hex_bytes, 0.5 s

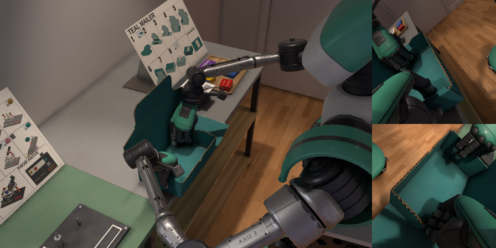R 0 868 967, 7 96 25, -46 26 -85, 0, tips 17 45 123, 22 57 120, 3 57 117, -12 107 123, -27 89 109. L -69 854 744, -3 100 -3, -47 -4 -88, 8, tips 16 -38 123, 23 -61 124, 6 -62 124, -10 -44 55, -22 -42 51. Base. Camera 1635, -1 64 77, 100 1 0

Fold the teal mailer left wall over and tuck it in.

800800800800800800FFF8008008008008008008008008008008008008008008007FA7E18514F280180CFFF80180D8048037EC8128007F4800800800800800800800800800800
